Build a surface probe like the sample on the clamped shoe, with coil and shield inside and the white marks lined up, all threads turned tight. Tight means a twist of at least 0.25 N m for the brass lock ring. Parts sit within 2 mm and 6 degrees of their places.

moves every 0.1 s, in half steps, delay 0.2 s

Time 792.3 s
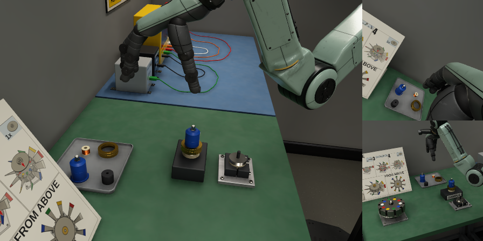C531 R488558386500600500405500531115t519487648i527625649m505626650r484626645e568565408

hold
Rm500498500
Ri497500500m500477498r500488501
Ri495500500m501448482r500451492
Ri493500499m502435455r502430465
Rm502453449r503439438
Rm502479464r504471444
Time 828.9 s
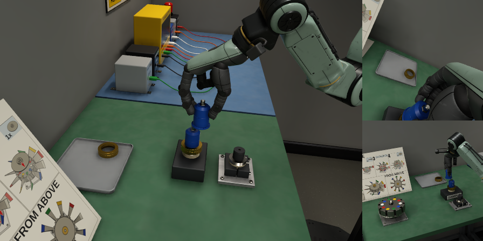C531 R514582402499600499412500548028t520531648i531578650m508578650r487552567e603571428

R583542512500520496500
R569552511502518496500
R544550506502512498500
R518542502500506498500
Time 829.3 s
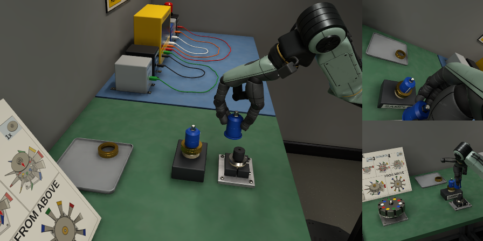C531 R533590405499600499422500562028t520531648i531578650m508578650r487552567e618576433

R504526500
hold
hold
hold
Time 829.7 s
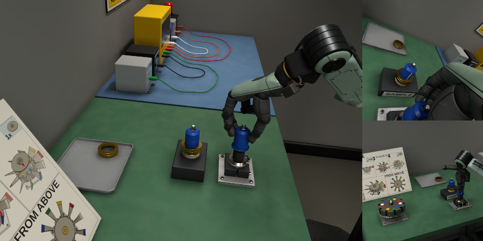C531 R537598405500600500424500565028t520531648i531578650m508578650r487552567e624578436

R500500500
R500504502500498500500
R500508502
R500510500500498500500
R500510500
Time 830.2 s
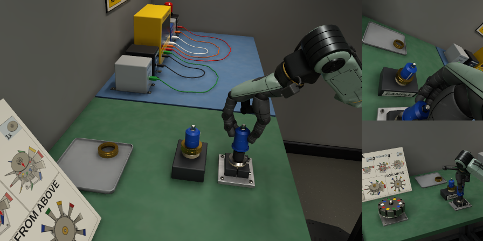C531 R537598406500600500424500565028t520531648i531578650m508578650r487552567e625578437

R500510500
R500508500
R500508500
R500510500
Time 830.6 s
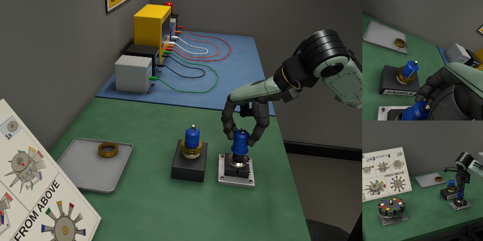C531 R537600406500600500423500564028t520531648i531578650m508578650r487552567e625578437

R500510500
R500510500
R500510500
R500508500
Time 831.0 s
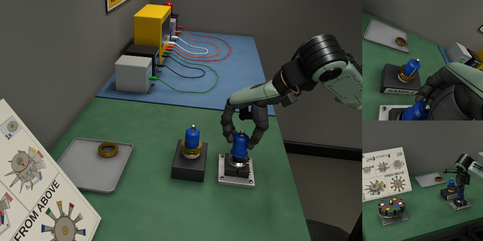C531 R537602406500600500423500564028t520531648i531578650m508578650r487552567e626578438

R500508500
R500510500
R500510502
R500508502
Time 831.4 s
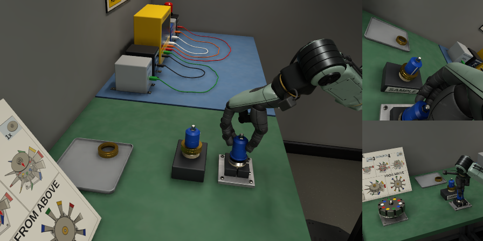C531 R537605405500600500423500564028t520531648i531578650m508578650r487552567e627578438

R500504500
hold
hold
R500502500500498500500t501509498i499495498m499495498
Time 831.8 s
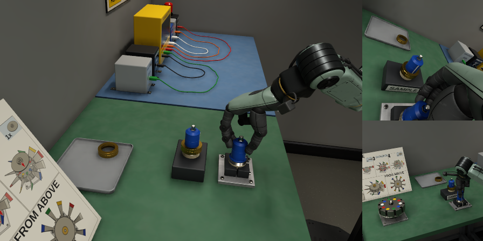C531 R537606406500600500423500564028t520531648i531578650m508578650r487552567e627578439

R500502500500496500500t500502500i500499500m500499500
Rt500499500i500501500m500501500
hold
Rt500499500i500501500m500501500
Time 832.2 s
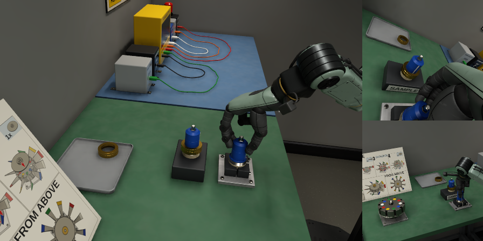C531 R537606406500600500422500563031t520529649i531579650m508579650r487552567e628579439

Ri500501500m500501500
Rt500497500i500504500m500504500
Rt500492500i500509500m500511500r500498504
Rt500490500i500511500m500512500r500497507
R500498500t500489500i500512500m500512500r500497508
R500482500t500490500i500511500m500510500r500499507
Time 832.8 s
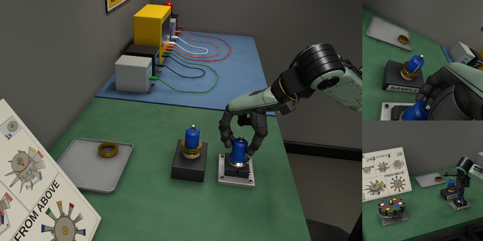C531 R537606406500600500422500563043t520524649i531586650m508586650r487551569e628579439

R500458500t500494500i500507500r500499505
R488436501500498498500t500498500r500500504
R467422505502496498500
R445424509502494500500
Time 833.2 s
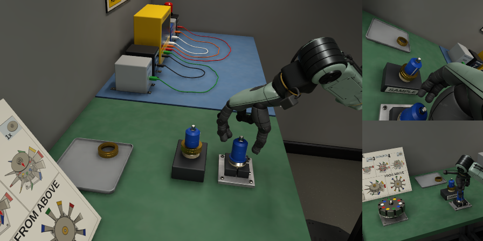C531 R537600406500600500422500563065t520513649i531598650m508598650r487548578e624578437

R427438511500492500500
R412456514500492500500
R406474515500492500500
R402490515500492500500
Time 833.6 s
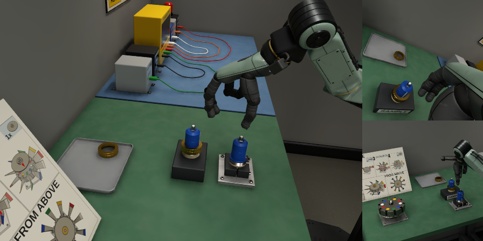C531 R523585408500600500419500559065t520514649i531598650m508598650r487549580e610574430

R402502515500492502500
R402514515500490502500
R404524513500490502500
R406532513500490504500
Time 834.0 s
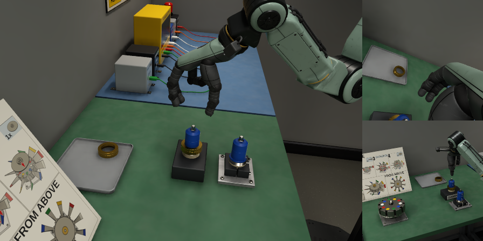C531 R501583411501600500415501553065t520514649i531598650m508598650r487549580e595568429

R408538513500490504500
R412544514500492504500
R414552514500492504500
R421558511498492504500
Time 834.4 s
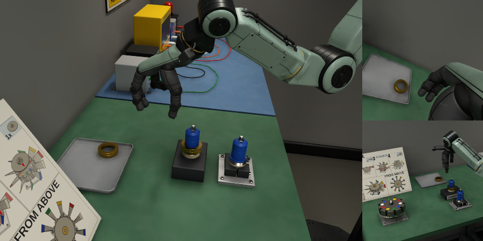C531 R480590415502600501411501546065t520514649i531598650m508598650r487549580e584561430

R427562511498494504500
R443558509500494504500
R459548506
R476532502500498504500
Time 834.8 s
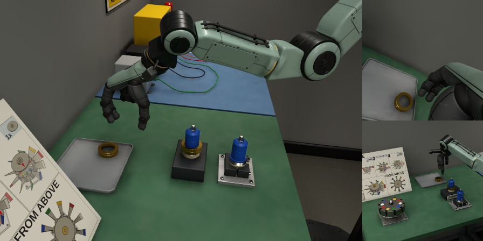C531 R463603418502600500409501542065t520514649i531598650m508598650r487549580e573554431

hold
hold
R502502498
hold
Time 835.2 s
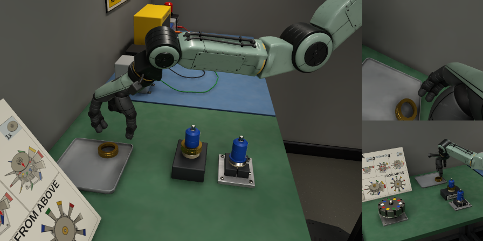C531 R458608419501600500408500540065t520514649i531598650m508598650r487549580e571552431

R490512499
R476526498
R472540499
R480552500
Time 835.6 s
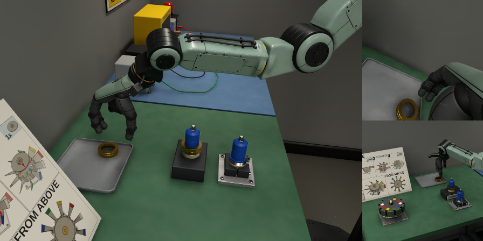C531 R457609418500600500408500540065t520514649i531598650m508598650r487549580e571552431

R490550501
R496538500
R500520500
R502508500
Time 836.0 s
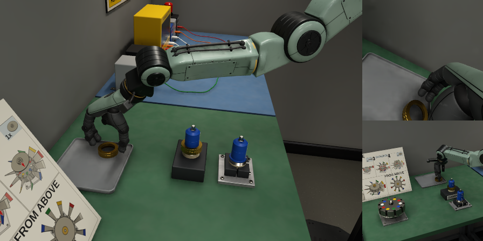C531 R453621418500600500408500540065t520514649i531598650m508598650r487549580e564544429

hold
hold
Rt500503500i500498500m500498500
Rt500506500i500495500m500495500
Rm500495500
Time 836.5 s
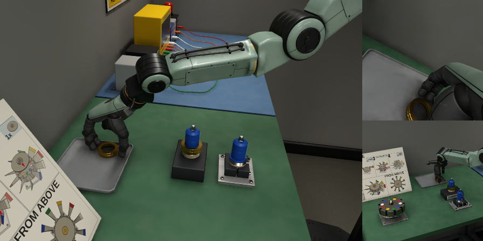C531 R453622418500600500408500540065t520514649i531598650m508598650r487549580e564544429

Rt500505500i500495500m500495500
Rt500504500i500495500m500495500
Ri500495500m500495500
Rt499504500i500494500m500495500
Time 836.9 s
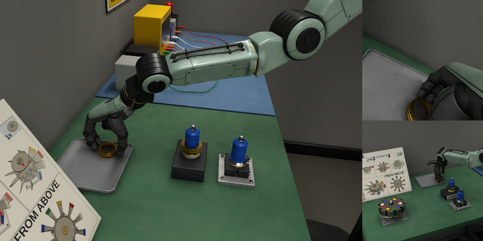C531 R453622418500600500408500540052t520521649i531591650m508592650r487549580e564544429

Ri500499500m500495500
Rt500504499i499498499m500498499r500500499
Rt501510498i499496499m500497498r500500497
Rt501516497i499492498m500494497r500500496
hold
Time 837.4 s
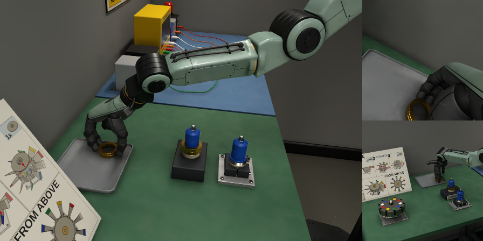C531 R453622418500600500408500540048t520522649i531589650m508589650r487549579e564544429

Ri499491499m500492499r500500497
Ri499492499r500500497
Rm500493499r500500497
Rr500500497
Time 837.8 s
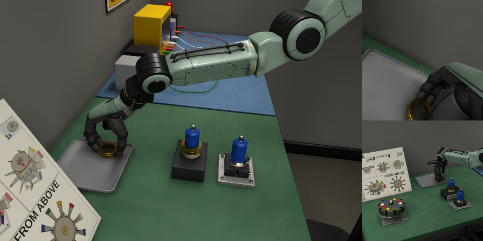C531 R453623418500600500408500540046t520523648i531588650m508588650r487549575e564544429

Rt501515498r500501497
R500496500500498500500
R502478500500492500500r500501497
R508462499498486500500
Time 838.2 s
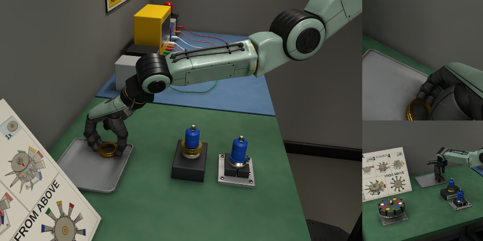C531 R453622418500600500408500540046t520523649i531588650m508588650r487549571e564544430

R516456498498474500500
R522454498500464500500r500501498
R526454496500458500500
R535456495500452498500
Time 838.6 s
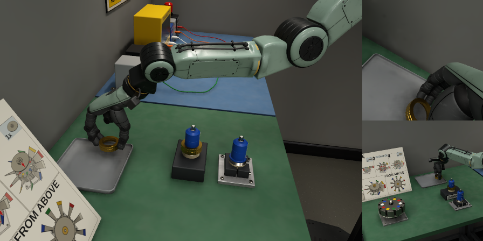C531 R455614418500600500403500525046t520523649i531588650m508588650r487550569e571552433

R541456496500446498500
R545456494498442500500
R551458493498438498500
R557462491500436498500
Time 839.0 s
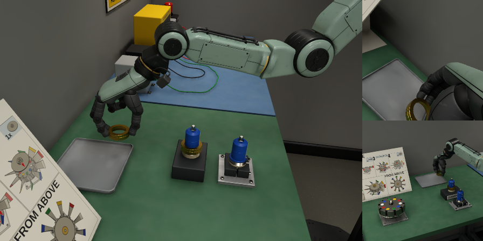C531 R463604417499600501401499487046t520523649i531588650m508588650r487551567e578559439

R559466492498438498500
R565468492498438498500
R569468491498438498500
R579470489500438496500
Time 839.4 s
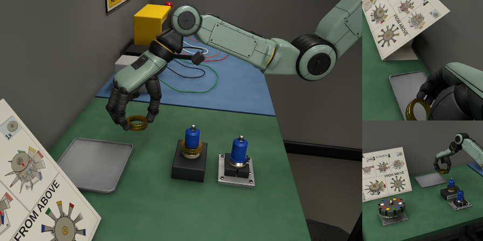C531 R476596415499600500418499442046t520523649i531588650m508588650r487551567e582562443

R588470488500438496500
R594474487498442496500
R598478485498448496500
R600482485500456496500
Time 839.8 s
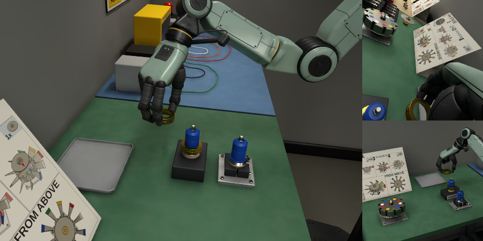C531 R495589412498600500454499411046t520523649i531588650m508588650r487551567e586565445

R602488486500464496500
R604496486500472496500
R602504486500478496500
R594516485500482496500
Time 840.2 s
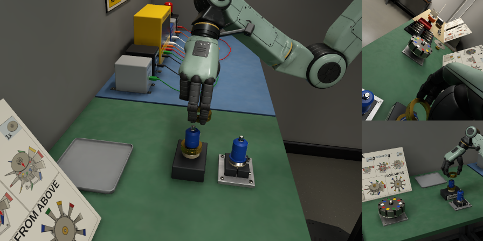C531 R517586409498600500483500401046t520523649i531588650m508588650r487551567e595570444

R580528487500488496500
R549534493500494496500
R520534496498496496500
R504522498
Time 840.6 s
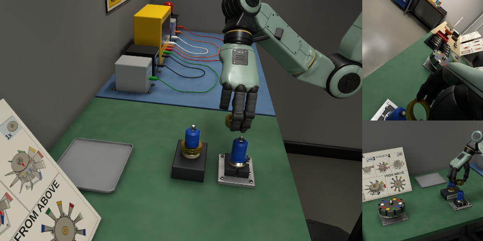C531 R535589406498600500494500400046t520523649i531588650m508588650r487551567e606574444

R500506500500500498500
hold
R500498500
R500502500
